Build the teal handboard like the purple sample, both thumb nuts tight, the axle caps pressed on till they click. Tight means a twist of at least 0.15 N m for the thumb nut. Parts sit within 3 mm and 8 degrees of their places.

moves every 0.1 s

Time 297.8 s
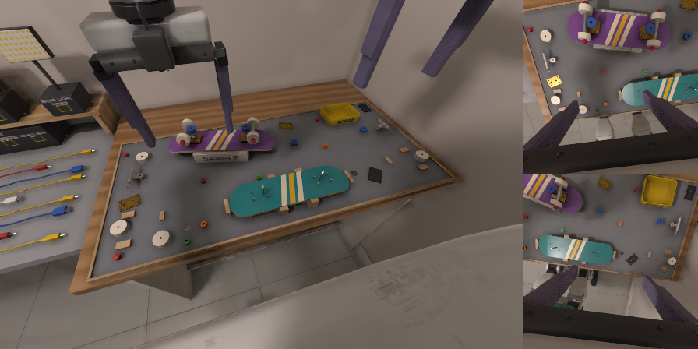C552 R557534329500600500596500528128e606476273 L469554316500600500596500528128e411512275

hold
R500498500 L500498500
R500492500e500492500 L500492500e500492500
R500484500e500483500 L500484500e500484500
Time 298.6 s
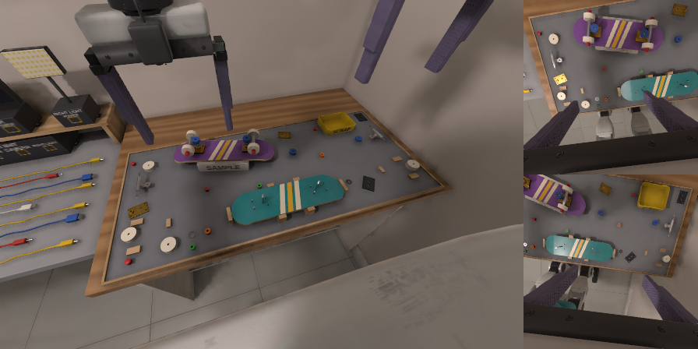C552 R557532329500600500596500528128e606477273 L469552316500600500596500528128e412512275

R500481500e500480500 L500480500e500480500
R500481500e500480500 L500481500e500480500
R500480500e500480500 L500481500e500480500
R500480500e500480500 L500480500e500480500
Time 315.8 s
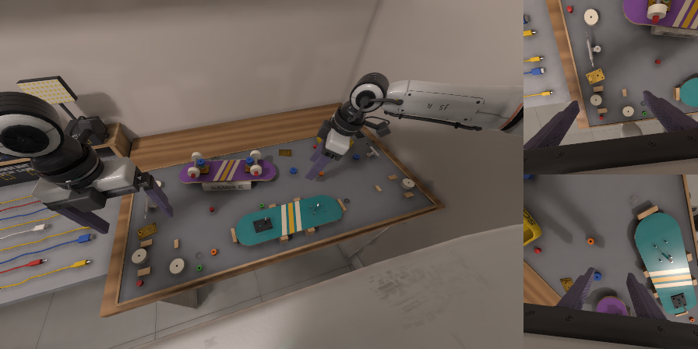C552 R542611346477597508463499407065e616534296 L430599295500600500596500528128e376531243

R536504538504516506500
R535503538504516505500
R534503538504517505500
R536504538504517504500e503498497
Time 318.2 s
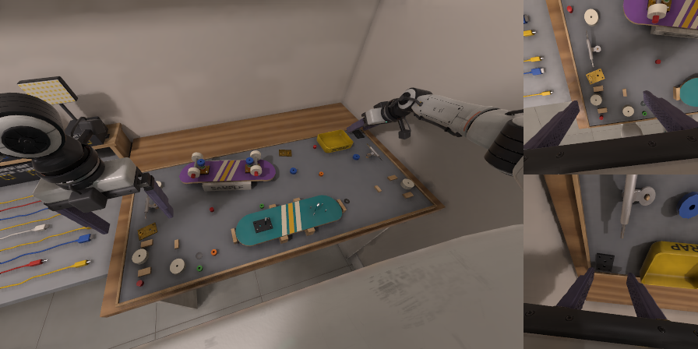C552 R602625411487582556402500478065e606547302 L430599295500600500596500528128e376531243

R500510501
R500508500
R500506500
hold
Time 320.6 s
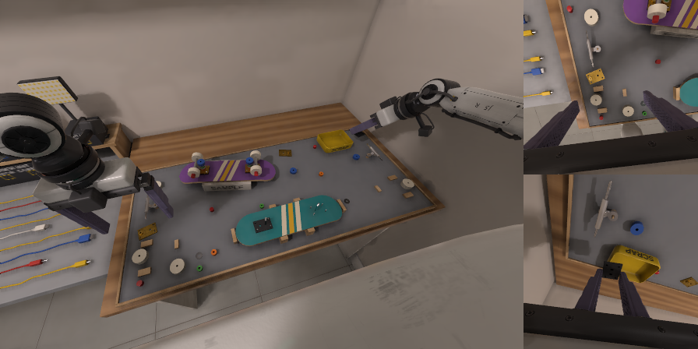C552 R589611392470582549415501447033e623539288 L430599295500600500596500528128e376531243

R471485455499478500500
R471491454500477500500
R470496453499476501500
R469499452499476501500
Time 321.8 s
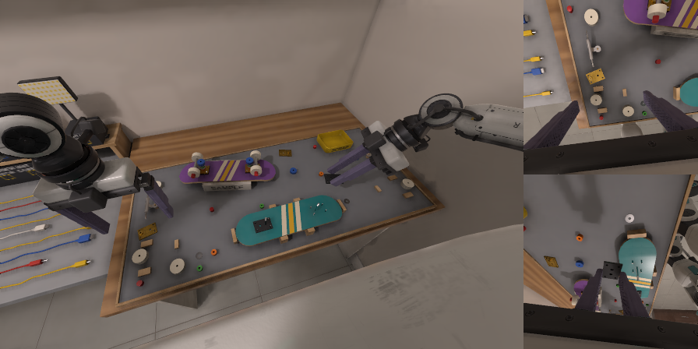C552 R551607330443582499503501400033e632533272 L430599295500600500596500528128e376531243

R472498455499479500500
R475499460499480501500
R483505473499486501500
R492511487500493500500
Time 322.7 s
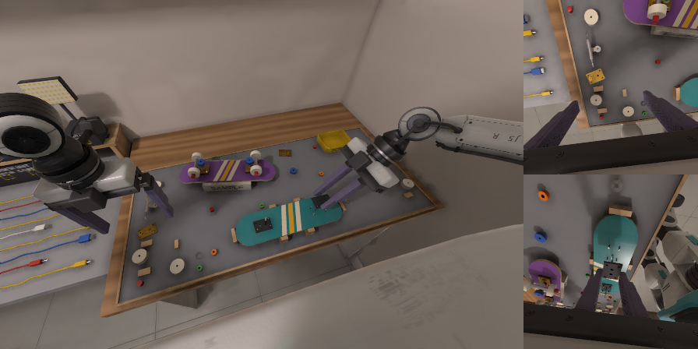C552 R541609314445582484528500404033e631536275 L430599295500600500596500528128e376531243

R501505500500499500500
R500507500
R500508500
hold
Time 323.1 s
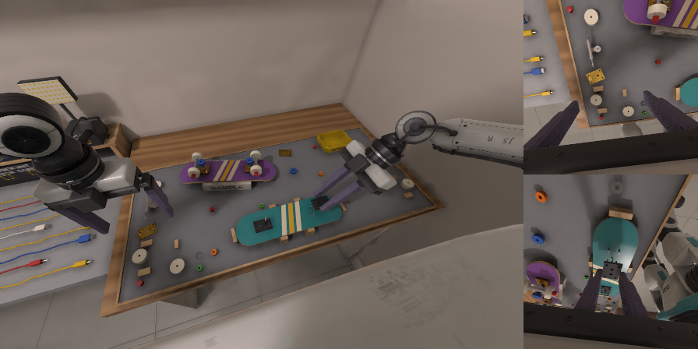C552 R541612314445582483529500404033e630536275 L430599295500600500596500528128e376531243

hold
hold
hold
R500507500
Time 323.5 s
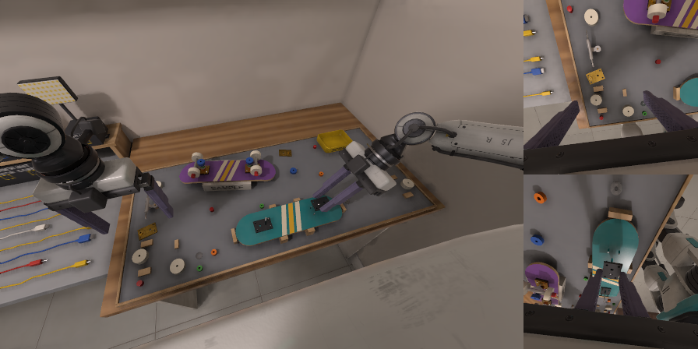C552 R541613314445582484529500404033e630536275 L430599295500600500596500528128e376531243

R500514501
R500515501
R500514500
R500512500
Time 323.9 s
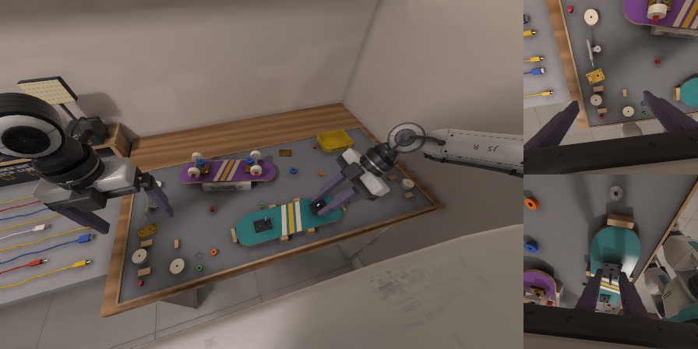C552 R541620314445582483529500404033e629538277 L430599295500600500596500528128e376531243

R500510500
R500507500
R500505500
hold
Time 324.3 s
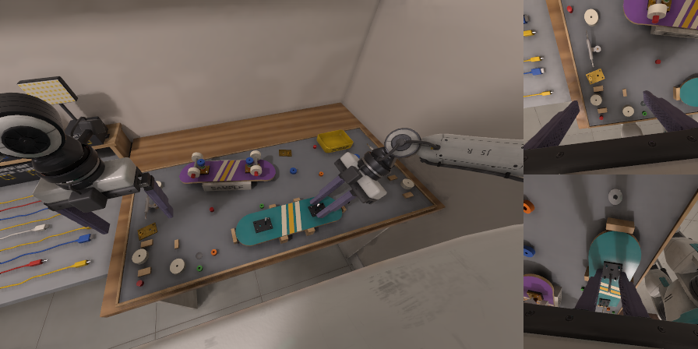C552 R541622314445582483529500404033e629539278 L430599295500600500596500528128e376531243

hold
R500501500500500500514
R500501500500500500509
hold
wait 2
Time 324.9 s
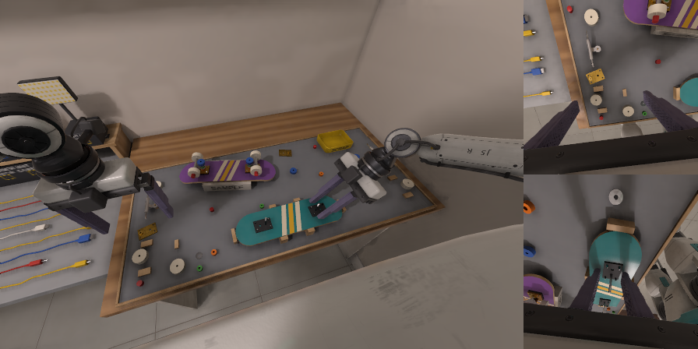C552 R541622315445582484529500404042e629539278 L430599295500600500596500528128e376531243

hold
R500499499
R500488499
R500475500
R500469500
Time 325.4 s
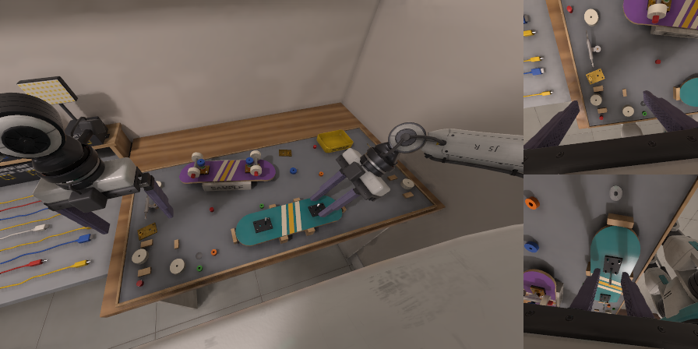C552 R541619314445582483529500404042e630538276 L430599295500600500596500528128e376531243

R499471503500501499508
R495481517501503496500
R492492534502505492500
R489502545502506489500
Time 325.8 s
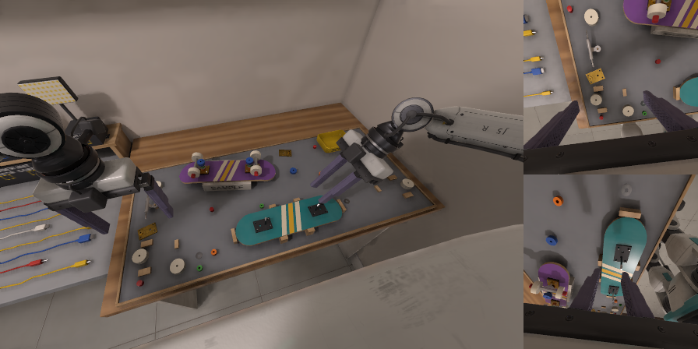C552 R540608320449585486526500403042e628538281 L430599295500600500596500528128e376531243

R487508550503507487500e470509542
R487510552503507487500
R487510552503508486500
R487512551502508486500
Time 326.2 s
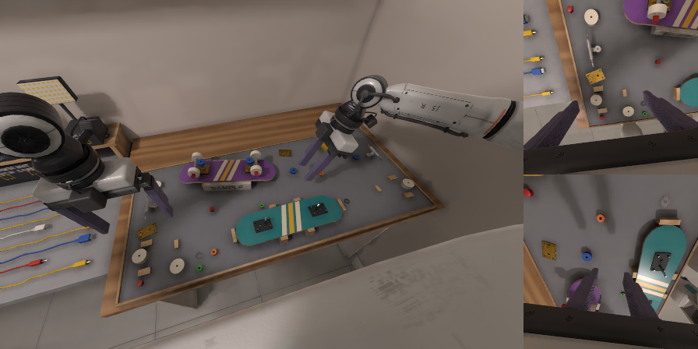C552 R535611342464593494516499401050e612542299 L430599295500600500596500528128e376531243

R487512552502508486500
R488511552502507486500
R488511551502507487500
R489511546502507488500
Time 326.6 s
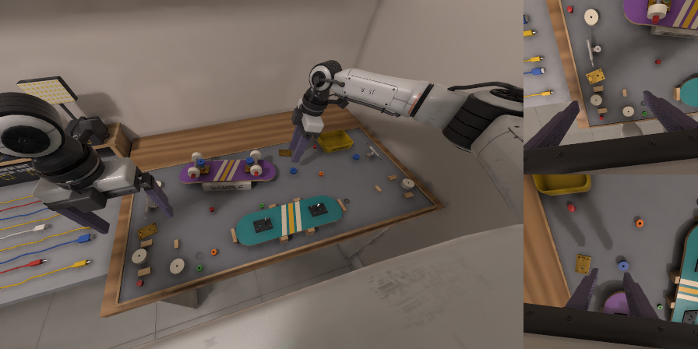C552 R528617367486599498503498400050e588543313 L430599295500600500596500528128e376531243

R490510542502506488500
R493511532502504491500
R496514518501502495500
R500513509501501497500
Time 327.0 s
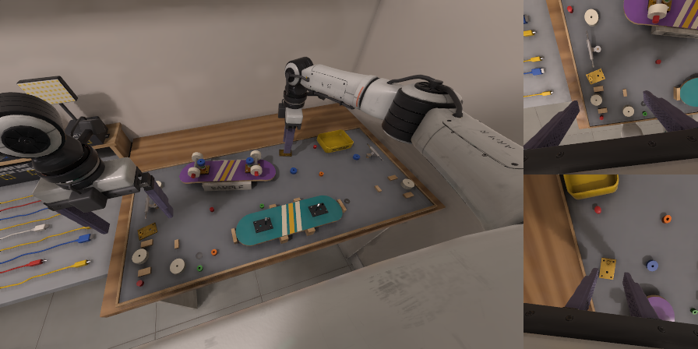C552 R525621380499600499496499400050e566543318 L430599295500600500596500528128e376531243

hold
hold
R500502500
R500512501
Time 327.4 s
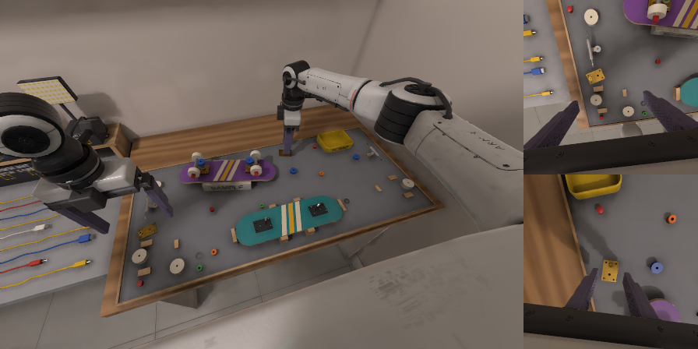C552 R525623381500600500496500400050e564544318 L430599295500600500596500528128e376531243

R499521502
R499520501
R500512500
R500505500501499500500
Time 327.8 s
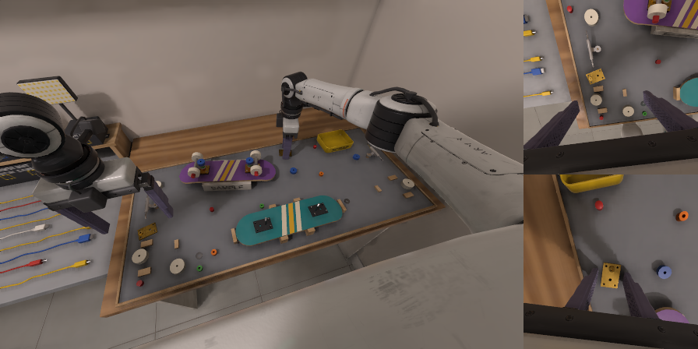C552 R525630381500600499496499400050e561548317 L430599295500600500596500528128e376531243

hold
R500501500500500500500
R500501501500500500473
hold
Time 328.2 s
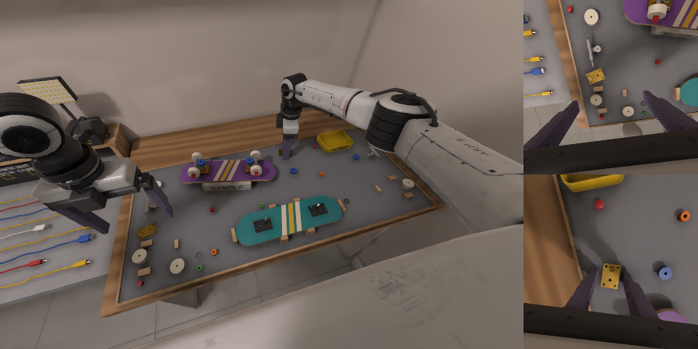C552 R525631381500600500497500400050e561548318 L430599295500600500596500528128e376531243

hold
hold
R500501500
hold
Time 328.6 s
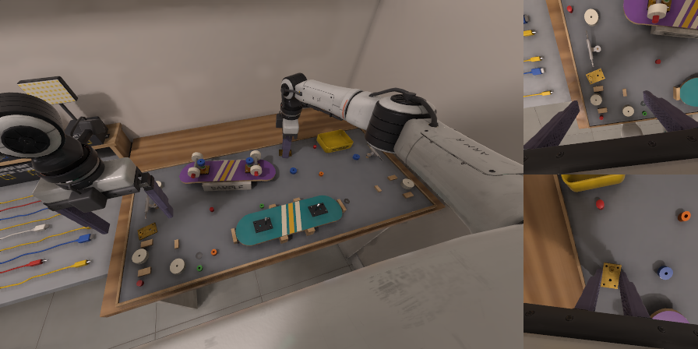C552 R524631381500600500497500400033e561548318 L430599295500600500596500528128e376531243

hold
hold
R500494500
R501487498
R503481488500499500500
